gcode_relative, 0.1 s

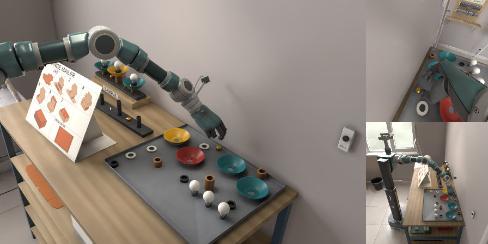R -102 -883 93, 11 -42 -90, -97 -25 -1, 27, tips 15 26 124, 23 68 125, 6 68 126, -10 40 66, -22 39 60. Base. Camera -995 -262 787, 76 -40 -52, -45 -89 3

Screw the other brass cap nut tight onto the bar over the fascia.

G91 G1 X-0.9 Y0.7 Z-3.9 A0.0 B0.0 C0.0 S27.5
